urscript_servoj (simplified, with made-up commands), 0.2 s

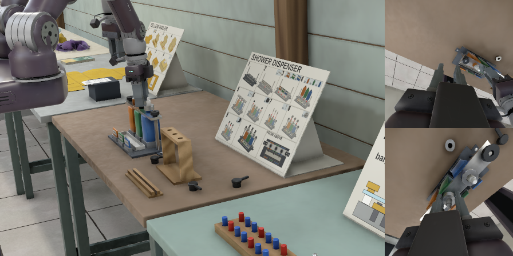R joints -40 49 13 87 -3 31 83, 413 94 139, 3 -1 -100, -65 -76 -1, 30. L joints 17 24 9 114 0 32 1, 405 293 252, 0 0 -100, 31 -95 0, 28. Torso joints 803. Base. Camera -170 -1814 615, 35 89 -28, 92 -38 -7
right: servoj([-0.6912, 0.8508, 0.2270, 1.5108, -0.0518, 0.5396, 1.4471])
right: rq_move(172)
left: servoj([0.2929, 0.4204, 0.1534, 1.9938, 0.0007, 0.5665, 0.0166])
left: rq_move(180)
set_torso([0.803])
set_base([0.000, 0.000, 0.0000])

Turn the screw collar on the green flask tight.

right: servoj([-0.6898, 0.8411, 0.2384, 1.5143, -0.0323, 0.5234, 1.7911])
right: rq_move(255)
left: servoj([0.2940, 0.4198, 0.1531, 1.9950, 0.0014, 0.5658, 0.0149])
set_base([0.000, 0.000, 0.0001])
